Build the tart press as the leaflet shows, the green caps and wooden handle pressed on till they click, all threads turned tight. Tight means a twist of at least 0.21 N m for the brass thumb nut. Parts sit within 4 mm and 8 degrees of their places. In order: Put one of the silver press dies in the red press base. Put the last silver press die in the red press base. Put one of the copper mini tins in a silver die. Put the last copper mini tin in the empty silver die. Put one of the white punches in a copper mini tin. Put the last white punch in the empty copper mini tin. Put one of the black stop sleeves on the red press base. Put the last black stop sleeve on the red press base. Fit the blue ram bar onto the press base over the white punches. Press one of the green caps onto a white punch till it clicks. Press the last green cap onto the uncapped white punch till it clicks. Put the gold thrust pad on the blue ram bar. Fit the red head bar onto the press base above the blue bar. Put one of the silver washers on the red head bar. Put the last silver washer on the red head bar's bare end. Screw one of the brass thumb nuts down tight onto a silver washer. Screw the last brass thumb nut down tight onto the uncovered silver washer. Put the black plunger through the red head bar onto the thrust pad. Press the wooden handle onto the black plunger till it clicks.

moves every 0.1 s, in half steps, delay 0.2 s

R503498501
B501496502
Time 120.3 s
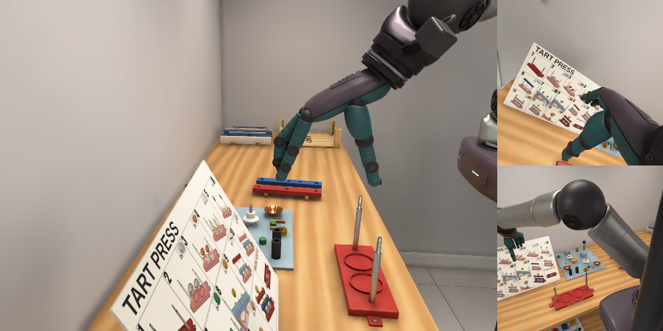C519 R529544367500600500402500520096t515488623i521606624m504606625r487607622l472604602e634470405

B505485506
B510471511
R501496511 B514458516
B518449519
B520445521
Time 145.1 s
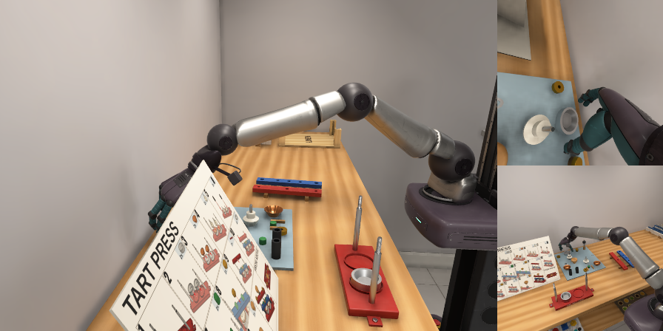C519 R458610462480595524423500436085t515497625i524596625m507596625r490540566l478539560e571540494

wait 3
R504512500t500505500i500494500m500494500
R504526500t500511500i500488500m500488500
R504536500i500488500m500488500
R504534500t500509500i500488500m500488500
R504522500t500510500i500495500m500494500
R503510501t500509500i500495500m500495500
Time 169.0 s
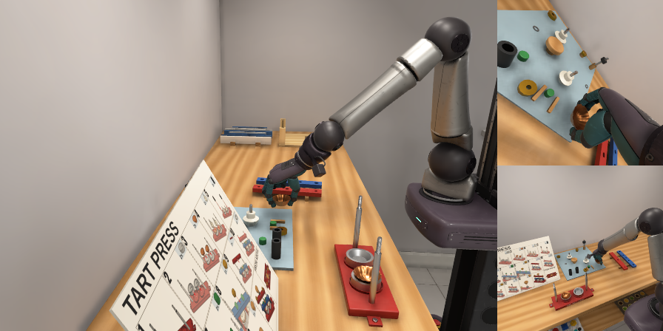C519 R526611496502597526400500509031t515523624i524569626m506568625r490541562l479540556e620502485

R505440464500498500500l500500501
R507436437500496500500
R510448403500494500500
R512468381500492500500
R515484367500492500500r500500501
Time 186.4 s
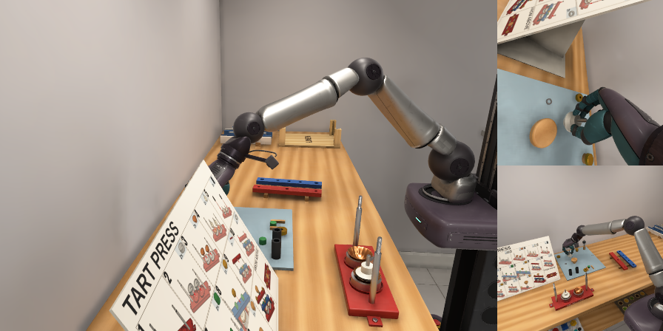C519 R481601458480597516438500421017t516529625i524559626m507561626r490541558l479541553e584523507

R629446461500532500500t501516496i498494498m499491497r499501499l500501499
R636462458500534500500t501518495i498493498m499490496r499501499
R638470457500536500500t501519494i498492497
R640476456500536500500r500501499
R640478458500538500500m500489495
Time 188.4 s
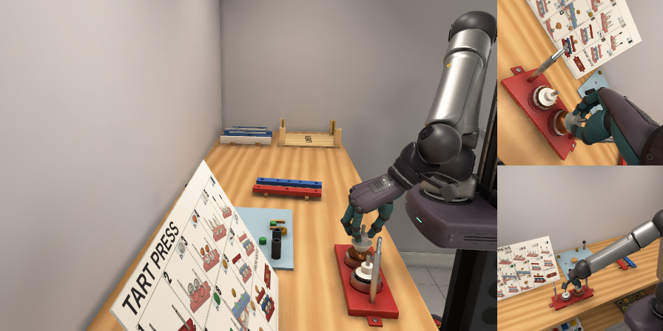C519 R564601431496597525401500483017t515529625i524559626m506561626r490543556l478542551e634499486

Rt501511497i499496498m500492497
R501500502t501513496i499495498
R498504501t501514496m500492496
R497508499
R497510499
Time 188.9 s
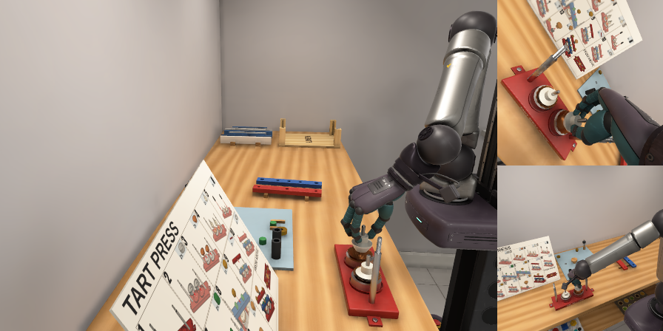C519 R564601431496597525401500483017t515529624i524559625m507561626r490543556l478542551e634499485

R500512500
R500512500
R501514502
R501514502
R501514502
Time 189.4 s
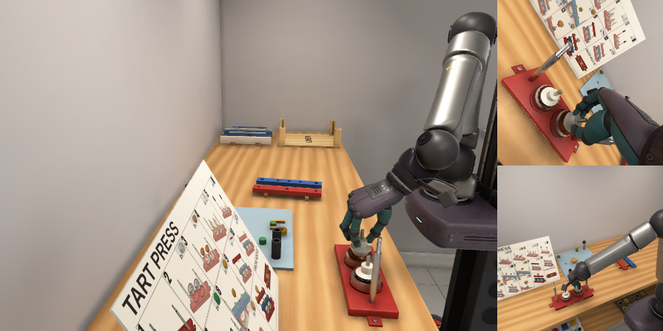C519 R564604430496597525401500483017t515529624i524559625m507561626r490543556l478542551e633500483

R503514501
R503514501
R503512501
hold
R501502502
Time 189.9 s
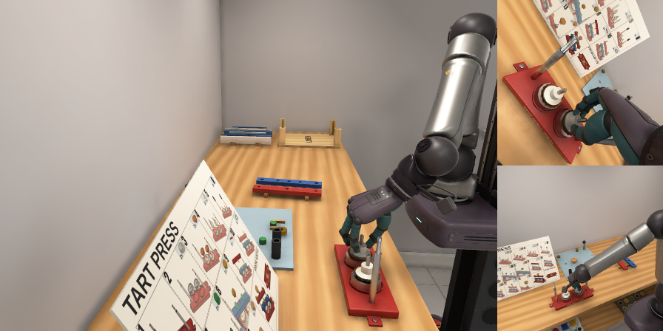C519 R564607430496597525401500483017t515529624i524559625m507561626r490543556l478542551e632500481

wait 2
Rt501509498i499497499m499494498
R501498502t500502500i500499500m500499500
R501494502t500498500i500502500m500502500
R501488502t500497500i500504500m501504500
R501474502t500494500i500509500m500508500r500499501l500500501
R499458503t500485500i500518500m500516500r500498504l501498503
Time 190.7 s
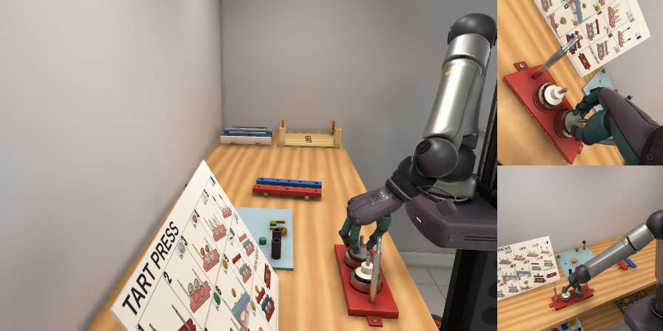C519 R564607430496597525401500483020t515527625i524561626m507563626r490543556l478542551e632500482

R494436500497500499500t500490500i500514500m499513500r500499503l500499503
R484420498495498498500r500499506l501498505
R457420494487492495500r500499505l500499503
R428434493479486491500r500500504l500500503
R404464502472482490500r500500502l500500502
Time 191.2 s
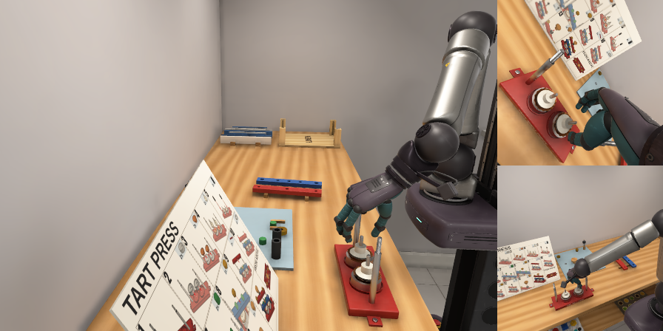C519 R562596430497597524401501483049t515515625i524578626m506579626r490541562l478540556e634498488

R395492517465478488500r500500502
R395512539462478487500l501500501
R400520558461476488500l501500501
R408520572461478488500r500500501
R415520582461478488500e427514560
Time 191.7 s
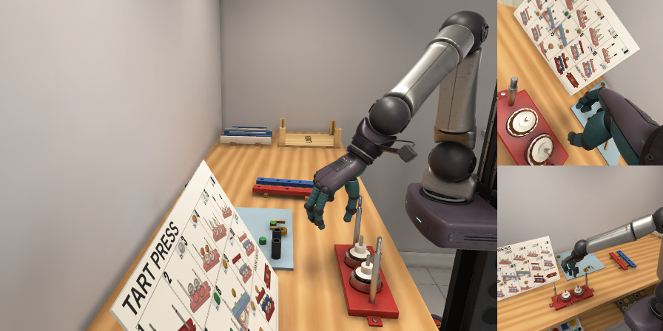C519 R546592430503600506405505470049t515515625i524578626m506579626r490541565l478540558e629499490

R420522584463478489500e418522570
R426526584463478489500e410532582
R434532577466480490500
R445536566469484493500
R461536548479488496500
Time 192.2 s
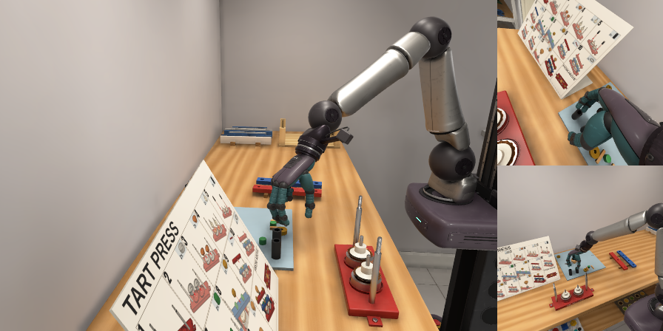C519 R527597446515597479412504453049t515515625i524578626m506579626r490541566l479539559e610504506

R476536531486492497500
R490526517
hold
hold
hold
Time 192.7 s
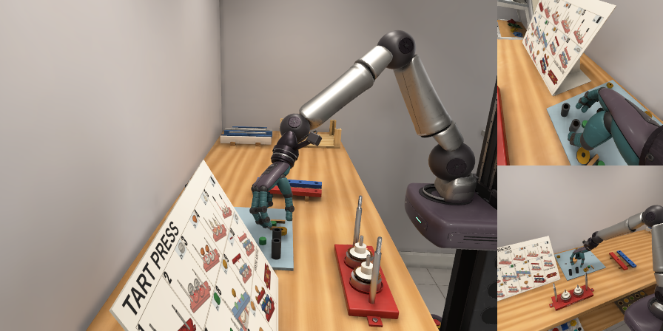C519 R520604453520593469415500447049t515515625i524578626m506579626r490541566l479539559e600510516

hold
R503514501t500511500i500489500m500488500
R503528501t500512500i500488500m500487500
R503536501t500512500i500487500m500487499
R503534501t500512500i500494500m500493499
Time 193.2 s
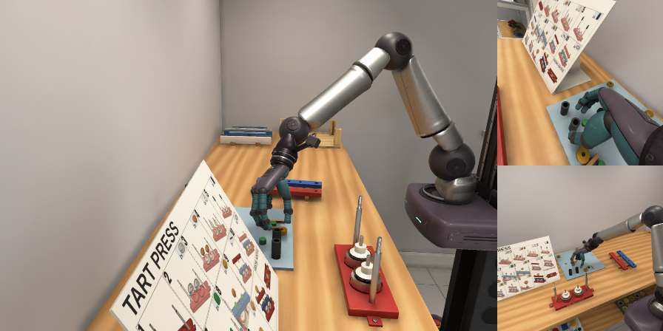C519 R520606454520593468415500447038t515520625i524572626m506573626r490541566l479539559e600510516

R503522501t500504500i500494500m500494500
Rt500504500i500495500m500495500
Rt500504498i499497499m500498499
Rt501512496i499496498m500497497r500500498l500500499
Rt501518494i499494497m500495497r500500497l500500497
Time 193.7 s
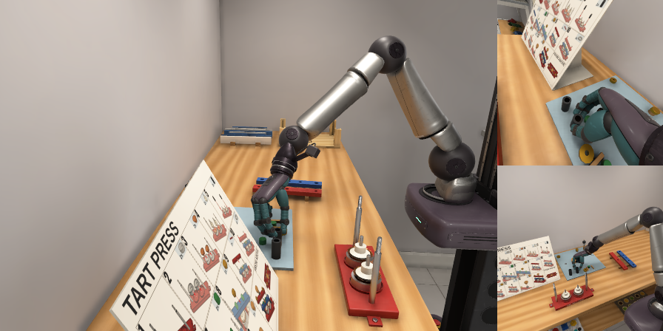C519 R520611453520593468415500447016t515530625i524561626m506562626r490541566l479539559e597512517

Rt501512496i499495498m500495498
R501490502t500510497r500500497l501500498
R500474500r500500497l501501498
R505452496l501501498
R512436487r500500497l500500498
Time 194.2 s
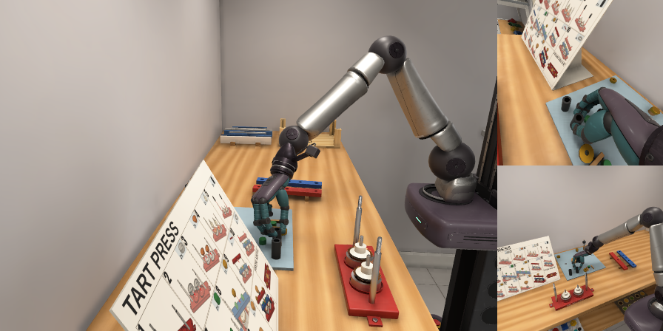C519 R520611454520593468415500447014t515533624i524561625m506563625r490540562l479540556e597512517

R525424472500502500500l500500498
R541420451
R556420432r500501497l500501498
R566426417500502500500
R571432410500504500500
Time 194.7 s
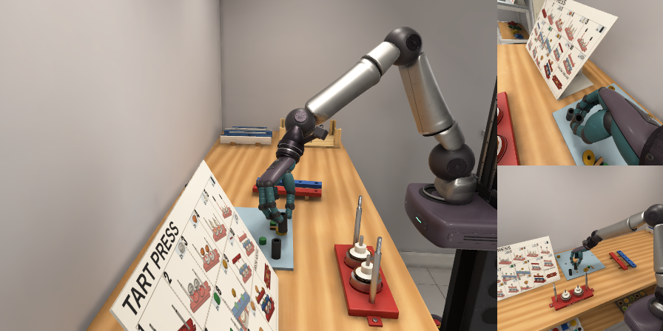C519 R524597448520593468415500448015t515533624i524561625m506563625r490540559l479540553e605507513

R574436407
R576438406498504501500r499501499l500501499
R576440406497504499500
R576440406499504498500
R576438404500504500500
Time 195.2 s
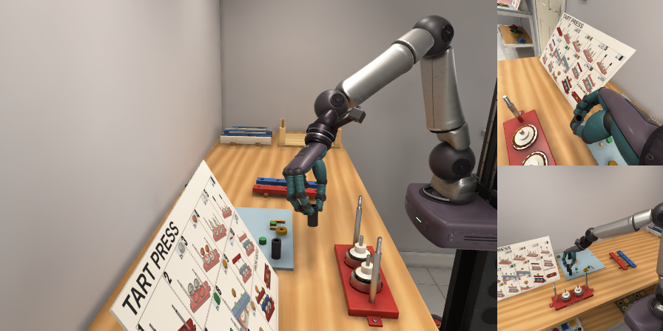C519 R539584429519593468414500450015t515533624i524561625m506563625r490542556l478542551e619500504

R576440406500504500500
R573444410
R567454416500504500500
R559468426
R548488442498504501500
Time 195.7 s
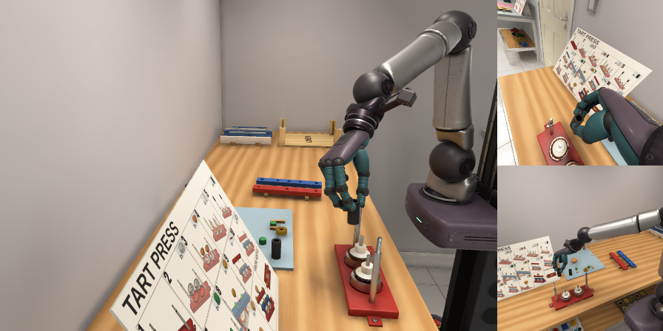C519 R555572408518593467412500452015t515533624i524561625m506563625r490542556l478542551e630498499

R534506460
R520514479
Rt501509497i499496499m499494497r500501500
R506506498
hold
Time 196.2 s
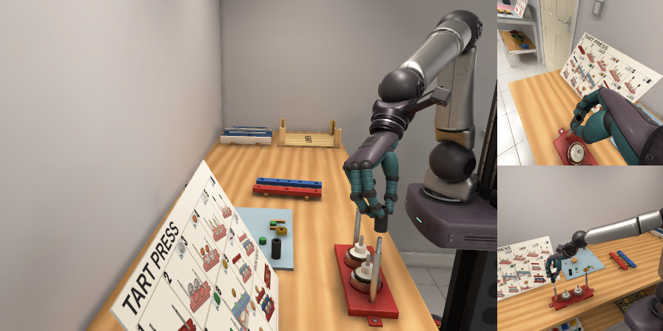C519 R561572400517593466411500454015t515533624i523561625m506563625r490542556l478542551e631498496

hold
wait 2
R503502501499500503500
R503508501499500507500
R503512503
R503512503
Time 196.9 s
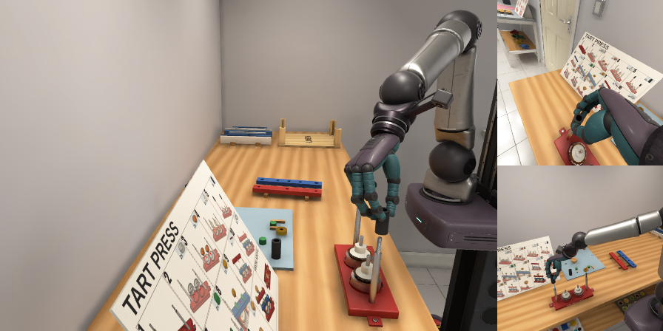C519 R561572399517593466411500454015t515532624i523561625m506562624r490543556l478542551e630498496

R502512504
R501514502
R501514502
R503514501
R503514501
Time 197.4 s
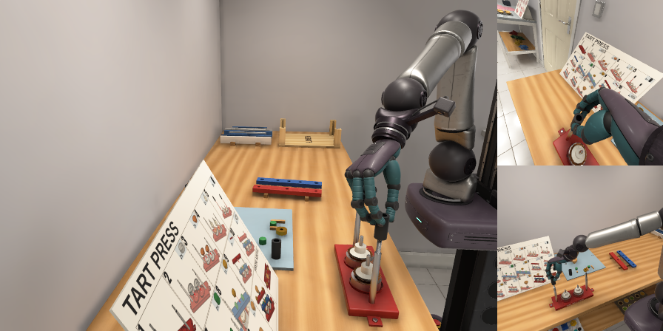C519 R561575399515593466411497454015t515532624i523561625m506562624r490543556l478542551e630498496

R503514501
R501512502
R502512504
R502514504
R502514504t500510498m500495498
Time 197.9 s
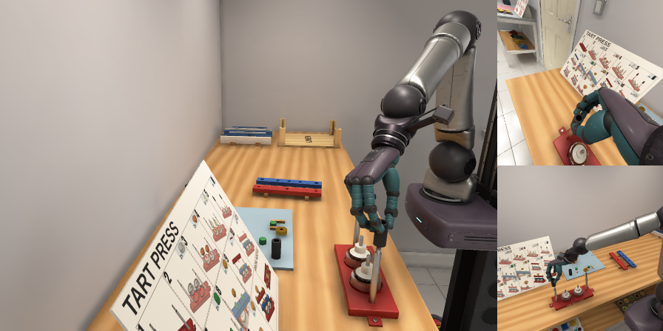C519 R561578399515593466411497454015t515532624i523561625m506562624r490543556l478542551e629498495

R503514501
R503512501
R503514501
R501514502
R501512502
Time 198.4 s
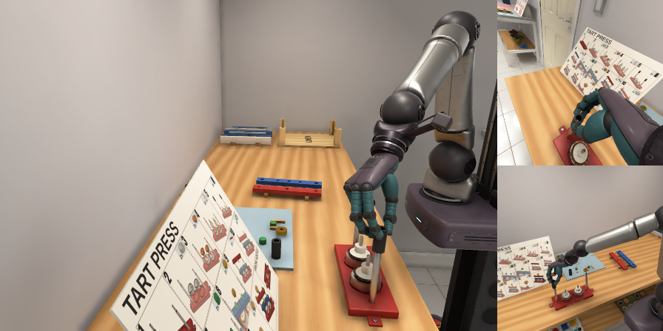C519 R562581399515593466411497454015t515532624i523561625m506562624r490543556l478542551e628498495

hold
hold
hold
hold
R502520504
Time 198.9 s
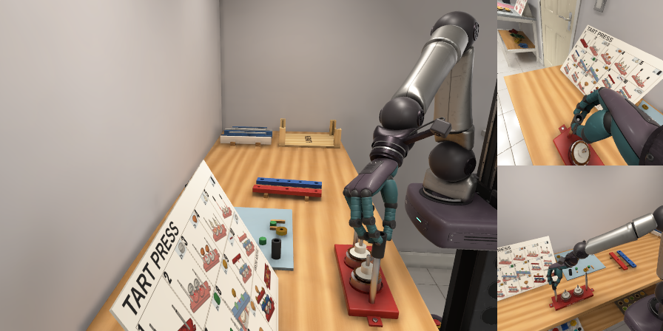C519 R561584399515593466411497454015t515532624i523561625m506562624r490543556l478542551e627499494

R502546504
R501576502t499510497i500496499
R503592501
R503596501
R503588503
R502572504
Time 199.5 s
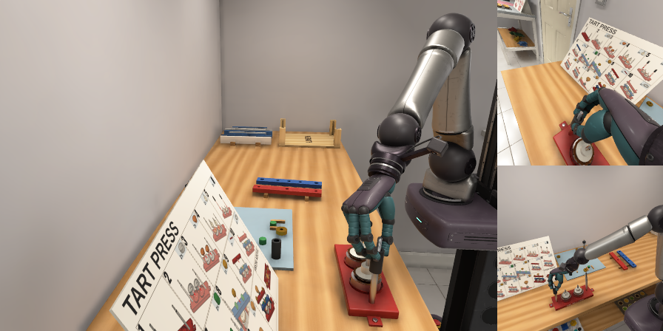C519 R561596399515593466411497454015t514532624i524561625m506562624r490543556l478542551e622501489

R502552504
R501530502
R503514501
hold
hold
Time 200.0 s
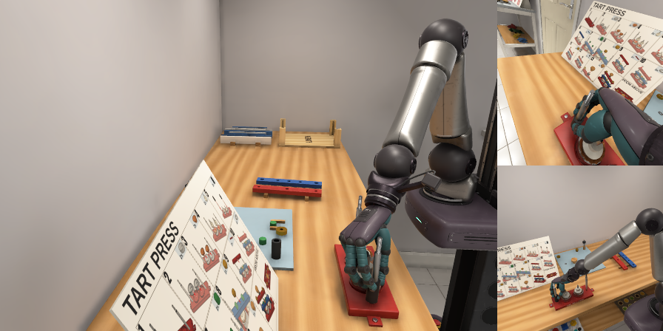C519 R561608399515593466411497454015t514533624i524561625m506563624r490543556l478542551e617503485

hold
R501498502t501507498i500497499m500495498
R501496502t500502500i500499500m500498500
R501492502t500499500i500501500m500501500
R501486502t500497500i500504500m500503500
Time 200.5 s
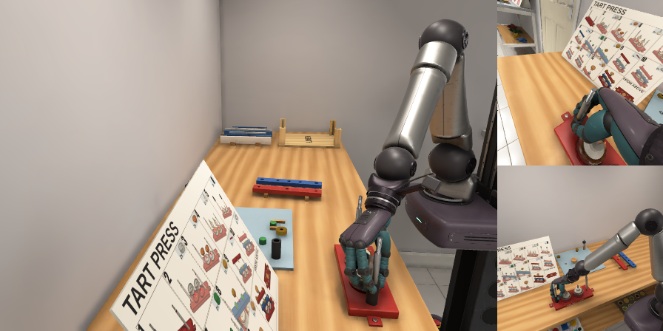C519 R562609399515593466411497454015t514532624i524561625m506563624r490543556l478542551e617503485

R501472502t500495500i500505500m500505500
R501456502t500483500i500516500m500516500r500499502l500498504
R503432501t501486500m500513500r500498506l500499503
R503410501r500499504l501498506
R503388501l500500503
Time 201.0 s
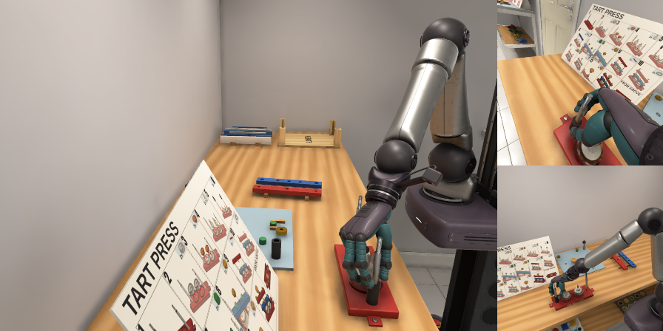C519 R561603399515593466411497454043t514518625i524575625m506577625r490541559l478541553e620502487

R502372504500502500500r500500502l500500503
R493370514500506500500l500500502
R482382525500514500500r500500502
R462428544500526500500r500500502
R446476559499538498500r500500502l501500501
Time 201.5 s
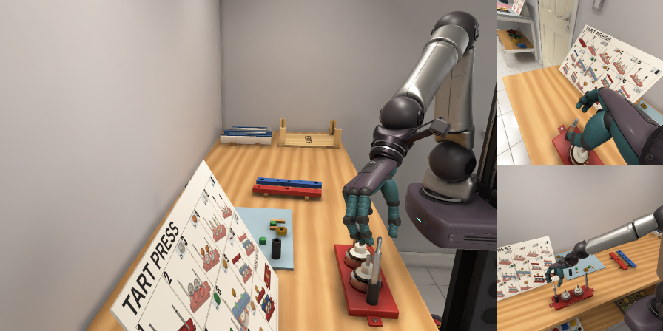C519 R560579401513593465410497457049t515515624i524578625m506579625r490541563l478540558e630498495

R435518569499544498500r500500502
R433538573499548498500
R431546575499548498500r500499501l500499501
R431548575500548500500r500499501
R431548575500548500500
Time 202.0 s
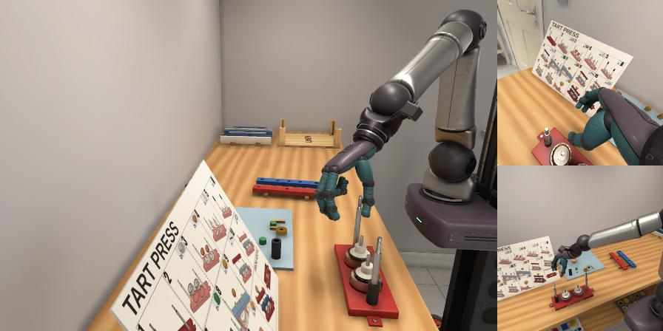C519 R547580413504593462401498485049t515515624i524578625m506579625r490541565l479540559e632498494

R433548575500548500500
R433546573499550498500
R433548573499550498500
R432548571499548498500
R435548570500544500500
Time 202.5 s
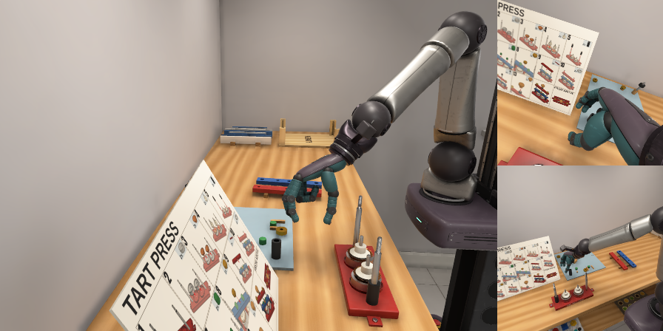C519 R532590428492593463402500519049t515515624i524578625m506579625r490540566l478539560e628500487

R445550561500540500500
R456554550502532499500
R471552534502522499500
R482544520500514500500
R493528509
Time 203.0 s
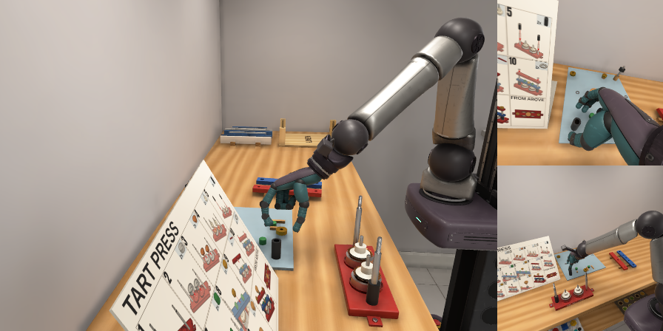C519 R521600439484593466410500543049t515515624i524578625m506579625r490540566l478539560e623503479

hold
hold
hold
hold
R501514502t500512500i500488500m501489500
R501528502
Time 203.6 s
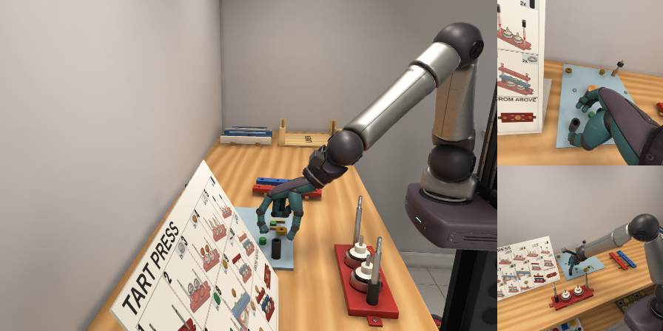C519 R520605441483593467412500547049t515515624i524578625m506579625r490540566l478539560e621505475

R503536501t500512500i500488500m500489500
R503534503t500511500i499489500m500489500
R503522503i500495500m500496500
Rt500504500i500495500m500495500
Rt500503498i500498499m500499499
